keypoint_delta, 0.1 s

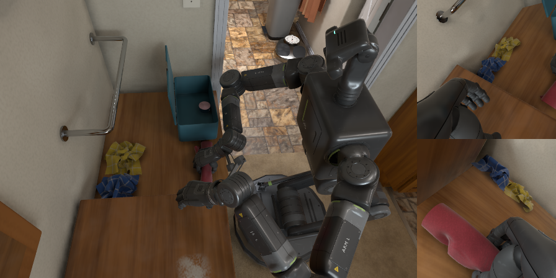R 18 1006 585, 0 100 0, -100 0 -6, 30, tips 15 13 125, 21 57 126, 4 58 125, -13 58 122, -28 90 109. L -5 798 357, 0 100 0, 92 0 -38, 55, tips 15 -12 124, 21 -82 125, 4 -82 125, -12 -82 121, -27 -84 109. Base. Camera 1021, 3 80 60, 100 -3 0

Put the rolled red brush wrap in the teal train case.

R500501500484499499517500500t500501500i500494500m500495500r500494500l500500500 L500500500496500502504500498t500500500i500499500r500500500l500500500 B500500500
